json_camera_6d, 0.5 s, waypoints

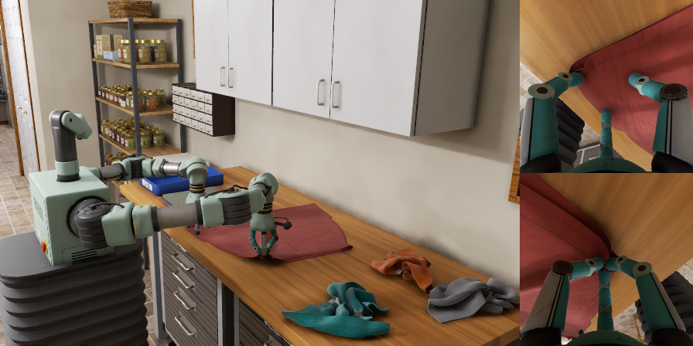R 11 271 1672, -1 96 28, -84 15 -53, 4, tips 0 -13 143, 7 3 143, -10 2 144. L -246 215 1952, -1 96 27, 83 -14 53, 74, tips 0 45 147, 39 -23 146, -39 -23 147. Base. Camera 765, 1 -96 -28
{"right": {"position": [0.011, 0.271, 1.672], "rotation": [0.546, 0.239, -0.803, -0.838, 0.149, -0.526], "gripper": 0.004, "thumb": [0.000, -0.013, 0.143], "index": [0.007, 0.003, 0.143], "middle": [-0.010, 0.002, 0.144]}, "left": {"position": [-0.246, 0.215, 1.952], "rotation": [-0.550, -0.235, 0.801, 0.835, -0.142, 0.532], "gripper": 0.074, "thumb": [0.000, 0.045, 0.147], "index": [0.039, -0.023, 0.146], "middle": [-0.039, -0.023, 0.147]}, "base": [0.000, 0.000, 0.000]}

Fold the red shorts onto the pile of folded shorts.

{"right": {"position": [0.011, 0.270, 1.672], "rotation": [0.546, 0.239, -0.803, -0.838, 0.149, -0.526], "gripper": 0.020, "thumb": [0.000, 0.007, 0.130], "index": [-0.020, -0.012, 0.120], "middle": [0.021, -0.012, 0.120]}, "left": {"position": [-0.246, 0.216, 1.952], "rotation": [-0.550, -0.236, 0.801, 0.835, -0.143, 0.531], "gripper": 0.065, "thumb": [0.000, 0.040, 0.147], "index": [0.035, -0.021, 0.146], "middle": [-0.035, -0.020, 0.147]}, "base": [0.000, 0.000, 0.000]}
